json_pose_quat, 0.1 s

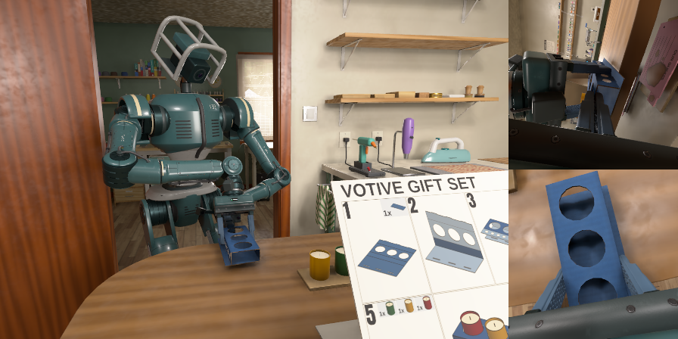R 496 -82 20, 46 -21 -86, -42 -91 -1, 72. L 432 -65 31, 91 -41 2, 4 2 -100, 1. Base. Camera 1169 -511 362, -79 58 -18, 59 81 -1
{"right": {"position": [0.496, -0.082, 0.020], "rotation": [0.052, 0.943, -0.209, 0.255], "gripper": 0.072}, "left": {"position": [0.432, -0.065, 0.031], "rotation": [0.399, -0.369, 0.594, -0.593], "gripper": 0.001}, "base": [0.000, 0.000, 0.000]}

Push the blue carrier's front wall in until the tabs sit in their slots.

{"right": {"position": [0.496, -0.081, 0.022], "rotation": [0.054, 0.944, -0.204, 0.255], "gripper": 0.064}, "left": {"position": [0.432, -0.065, 0.026], "rotation": [0.396, -0.369, 0.602, -0.587], "gripper": 0.000}}
